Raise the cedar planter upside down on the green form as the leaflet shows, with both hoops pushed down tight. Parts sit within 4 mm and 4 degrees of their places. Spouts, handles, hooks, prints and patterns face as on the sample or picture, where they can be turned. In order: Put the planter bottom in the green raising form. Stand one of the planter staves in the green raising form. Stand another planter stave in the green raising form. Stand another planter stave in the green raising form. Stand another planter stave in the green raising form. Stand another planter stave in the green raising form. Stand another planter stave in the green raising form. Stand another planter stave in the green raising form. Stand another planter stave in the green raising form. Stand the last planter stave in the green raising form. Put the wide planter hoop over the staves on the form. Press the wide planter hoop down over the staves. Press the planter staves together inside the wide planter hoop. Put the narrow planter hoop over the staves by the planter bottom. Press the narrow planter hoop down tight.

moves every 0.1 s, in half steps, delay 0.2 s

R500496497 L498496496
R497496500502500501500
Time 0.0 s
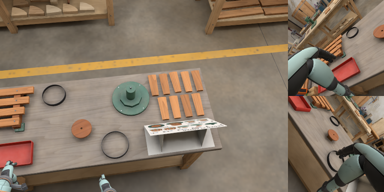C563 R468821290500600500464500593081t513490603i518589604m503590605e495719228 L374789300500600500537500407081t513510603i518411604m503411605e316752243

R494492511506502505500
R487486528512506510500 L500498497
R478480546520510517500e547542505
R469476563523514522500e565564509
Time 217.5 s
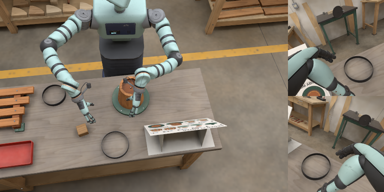C563 R446822387544589508513502401081t512490603i518588605m503590605e383785471 L494822396456589492478498597081t512510603i518411604m503410605e560809471

hold
hold
hold
hold
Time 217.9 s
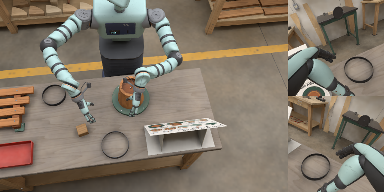C563 R446822387544589507512502401081t512490603i518588605m503590605e383785471 L494822396456589492478498597081t512510603i518411604m503410605e560809471

R500500503 L500500503
R500512500e502528491 L502514501e497522495
R500530500e499556486 L502530501e499540489
R501546498502500501500e494574482 L501544498e501552486
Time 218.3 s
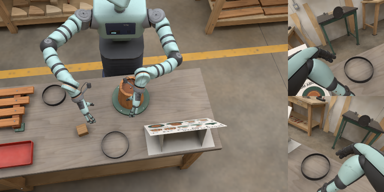C563 R446823387544589507512502401081t512490603i518588605m503590605e383787470 L494824396456589491477498597081t512510603i518411604m503410605e560811471

R501550498e493576484 L501550498501500498500e504556485
R502550501e491572485 L502550501e504556485
R500538503e493560486 L500538503e504548485
R501530506e494554485 L501530506e506544484
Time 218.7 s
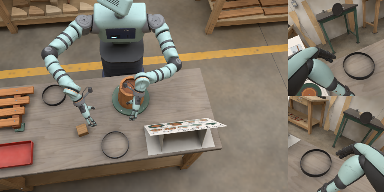C563 R446836386544590508512503401081t512490603i518588605m503590605e380803467 L495836395456590492477497597081t512510603i518411604m503410605e562823468

R501536506e494560485 L501536506e507548482
R500540503e496562483 L502540501e507550482
R502536501501500498500e496558483 L500536500e507546482
R502534501e496558483 L500534503e507546482
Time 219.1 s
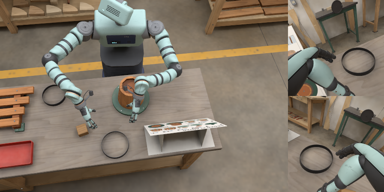C563 R446845387544590508512503401081t512490603i518588605m503590605e378816465 L494845395457590492477498597081t512510603i518411604m503410605e564833464

R502530504e496558483 L501530506e510542482
R501526506e494558485 L501526506e510538482
R501516506497500500500e494552485 L501518506499500502500e508532481
R502502507e497538487 L501502506e509516486
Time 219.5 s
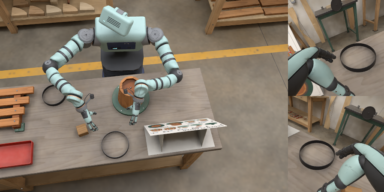C563 R445853387544589508512503401081t512490603i518588605m503590605e375828462 L494853396457590492477498597081t512510603i518411604m503410605e566842460

R502492507 L502492507e502502494
R501490506 Le497498500
hold
hold
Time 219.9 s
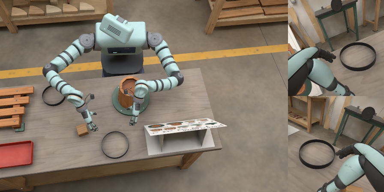C563 R445852387544590507512501401081t512490603i518588605m503590605e374832461 L495853396456589491477498597081t512510603i518411604m503410605e568843459

L500504500500500500500
hold
hold
hold
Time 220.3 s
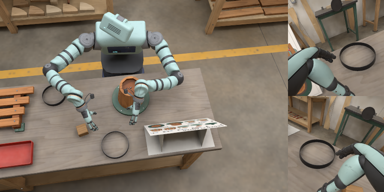C563 R445853387544589507512502401081t512490603i518588605m503590605e374832461 L494853396456589491477498597081t512510603i518411604m503410605e567844459

hold
L502498501
hold
hold
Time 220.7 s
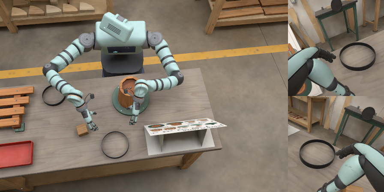C563 R445853387544589507512502401081t512490603i518588605m503590605e374832461 L494853396456589491477498597081t512510603i518411604m503410605e568844459

R505496475499498502500 L500496474500500497500
R510498446499498504500 L503496443501500496500
R514514423499500504500 L507514423501500496500
R516534412499500504500 L509534414499500494500
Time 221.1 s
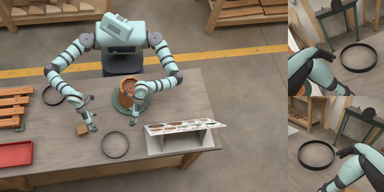C563 R446853381543590507513502401081t512490603i518588605m503590605e379833458 L494853390458590492477498597081t512510603i518411604m503410605e564843457

R516550415 L510550415
R514558426497502503500 L511558424
R510556444496502505500 L510554441498500499500
R509544461 L507540459
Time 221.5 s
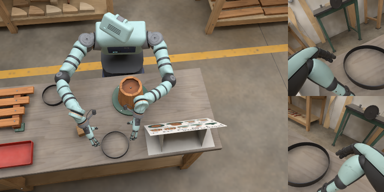C563 R449863362541591508514503401081t512490603i518588605m503590605e397837449 L496864371460591493478498597081t512510603i518411604m503410605e553846454

R505522481 L502520481497498497500
R501504498
L502498504
L502498504
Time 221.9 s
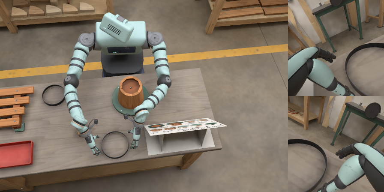C563 R450870356540592507513502401081t512490603i518588605m503590605e406839447 L497870365461592492477499597081t512510603i518411604m503410605e548847453

hold
hold
R501498506
hold
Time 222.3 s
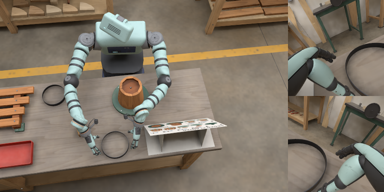C563 R450870356540592507513501401081t512490603i518588605m503590605e405839447 L497870365461592492477499597081t512510603i518411604m503410605e548847453

R499496507
hold
hold
hold
hold
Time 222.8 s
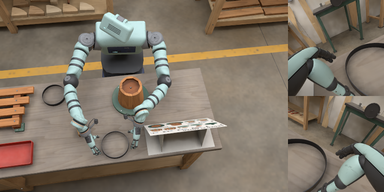C563 R450870357540592507513501401081t512490603i518588605m503590605e405840447 L497870365461592492477499597081t512510603i518411604m503410605e548847453

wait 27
R505512507 L497512503
R508528509 L495528503500500503500
R508536509 L492536504
R509534508 L489536504
R509530508 L490530502
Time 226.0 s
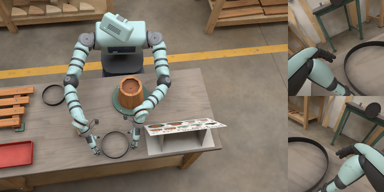C563 R451874357540592506513501401081t512490603i518588605m503590605e404843447 L496874365460591492477499597081t512510603i518411604m503410605e548850454

R509522508 L493524502
R512512507 L490512502
R515502507 L486502501
R514496509 L486496501
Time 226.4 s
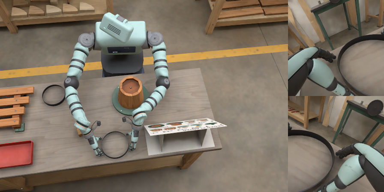C563 R453881358540592507513501401081t512490603i518588605m503590605e405846447 L494881365460591492477498597081t512510603i518411604m503410605e546853454

R514492509t501499500m501500500 L487492503
R511470506 L490470502t502500500
R508444506i502500500 L495444503t504499501i501502501
R505426509500498497500t504502501 L498426506t505498501
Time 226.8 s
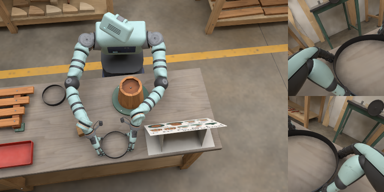C563 R455881358539592506513502401081t510488602i516590604m503590605e406845447 L491881364460592492477498597081t509512602i517409603m503410605e543851453

R507416511501500496500i503499500 L498416509499500504500t506497501i502503501
R507404511501500496500t505503501 L501406511499500507500t507496502
R509396515499498494500i504500500 L501396514t508495502e497446497
R510392519499498494500t506504501 L503392518499500504500i502503501e497442497
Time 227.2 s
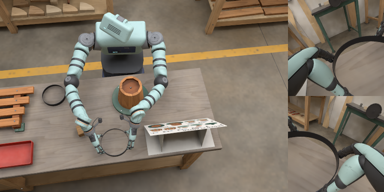C563 R456865358541591507513502401081t510487602i516589604m504590605e406837446 L491865365459591492477498597081t509513602i517410604m503410605e543843453

R512394526502498494500i504500500 L507394524498500506500t508495502i503504502
R518402544502498494500t506504501e496452507 L511402540499500507500t509494502
R526414563499500494500 L517414561499500507500i503505502
R533434579499500494500t506504501i503498501 L525436580498500506500i502506502
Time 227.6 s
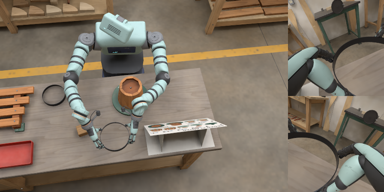C563 R457843362544589508513502401081t511489603i517590604m504590605e406826447 L493843368456589491477498597081t510513602i517409603m503410605e547833453

R539452591501498493500t506504501 L530456589499500504500t509494502i502506502
R542470600502498494500t507505501i503497501 L532472596501500506500t509494502i502507502
R541484598t508505501 L532484596t510493502
R535492586503498497500i503495502 L527492584
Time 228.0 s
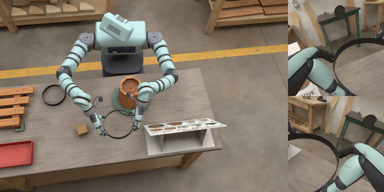C563 R464831379548587508513501401081t511490603i518592603m504590605e394822452 L500831385452587489477499597081t511512602i518409603m503410605e564833457

R529496568t508503501i502495502 L521496566503500503500i502508503
R519498539t508502500i502494502 L508498538t510492503
Rt508503500 Li502509503
R505496507i502494502 L495500503t510491502
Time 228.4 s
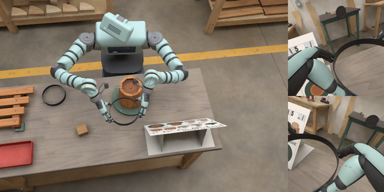C563 R470830394549587508514502401081t512490603i518591603m504590605e389821454 L506830401451586489476499597081t512512602i518409603m503410605e575833463

Rt509503501i502494502 Li502509502
Lt510490503
Ri502494502 Lt510489503
L495496503t510488503i502509502
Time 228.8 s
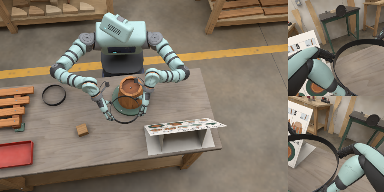C563 R470831395549587509514502401081t512489602i518590604m504590605e389821454 L506831401451586490477498597081t512513602i518410604m503410605e575833463

Rt509505501 Lt511486504i502510503
Ri503495501 Li501512503
Ri503495501 Lt511486503i501513503
Ri503495501 Li501515503
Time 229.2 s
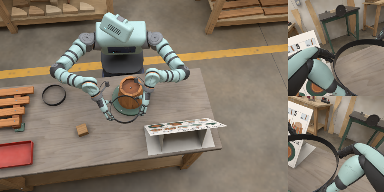C563 R470830395549587509514502401081t512489602i517589604m504590605e389821454 L506831401451586490477497597081t512513602i518411604m503410605e575833463

Ri503495501
Ri503496501
Ri503496501 Lt510488503i502514503
hold
Ri504497500 Lt510490502
Ri504497500 Lt510491502
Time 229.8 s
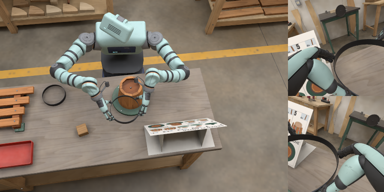C563 R470830395549587509514503401081t513489602i518590604m504590605e389821454 L507830401451586490477498597081t513512602i517412604m503410605e575833463

Ri504497500
Ri504497500 Lt510493501
Rt509504500i504498500 Lt510494501 B498501500
Ri504498500 Lt510495500 B489506500
Ri504498500 B476513500
Rt509504501 B464519501
Lt507494501 B460522501
